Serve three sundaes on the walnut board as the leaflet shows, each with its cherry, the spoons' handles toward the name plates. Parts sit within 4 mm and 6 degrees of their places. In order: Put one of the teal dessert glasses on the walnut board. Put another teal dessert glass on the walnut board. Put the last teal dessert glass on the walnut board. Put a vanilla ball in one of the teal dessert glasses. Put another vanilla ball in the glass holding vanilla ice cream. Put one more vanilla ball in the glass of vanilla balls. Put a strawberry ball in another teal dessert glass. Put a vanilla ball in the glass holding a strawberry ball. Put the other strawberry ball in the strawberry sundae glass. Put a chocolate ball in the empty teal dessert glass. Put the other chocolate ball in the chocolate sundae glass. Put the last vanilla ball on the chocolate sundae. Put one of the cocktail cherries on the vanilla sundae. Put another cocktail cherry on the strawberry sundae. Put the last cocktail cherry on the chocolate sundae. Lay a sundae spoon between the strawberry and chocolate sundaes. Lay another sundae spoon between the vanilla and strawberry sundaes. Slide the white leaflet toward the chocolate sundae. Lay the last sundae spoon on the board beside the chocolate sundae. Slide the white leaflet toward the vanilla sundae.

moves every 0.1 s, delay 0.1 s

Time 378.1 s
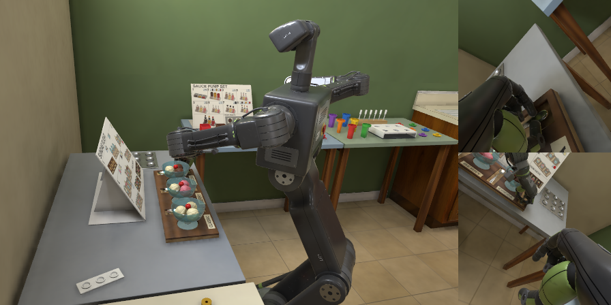C522 R553623651500600500402500479029t515516625i515577626m506543574r490540566l478539559e644563628 L459676614481598503532509406001t517465605i519444608m507455566r490458559l478460553e468605517

L501500499
hold
L501500499
hold
hold
hold
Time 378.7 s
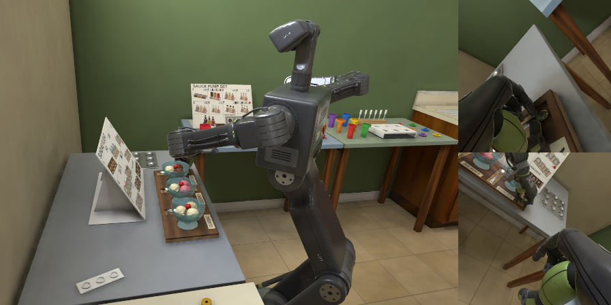C522 R553623651500600500402500479029t515516625i515577626m506543574r490540566l478539559e644563628 L460677614481598503531509405001t517465605i519444608m507455566r490458559l478460553e468605517

Lt500499500i500502499
Lt501500500i500501500
Lt500502500i500498500
Lt500505500i500495500
Lt500507500i499491499m500500502r500500502l500500502
Lt500503501i499494500m500501505r500502503l501501504
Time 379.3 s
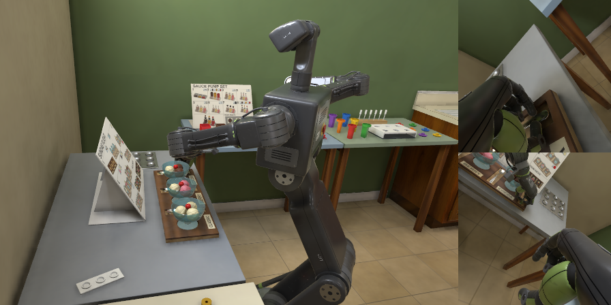C522 R553623651500600500402500479029t515516625i515577626m506543574r490540566l478539559e644563628 L460677614481598503531509405002t517466606i518443608m507455566r490458559l478460553e468605517

Lt500501501m500501505r501502504
Lm499501505r501502503l501501504
Lr500500502l500500502
Lt501502501m500500502r500500502l500500502
Lr500500502
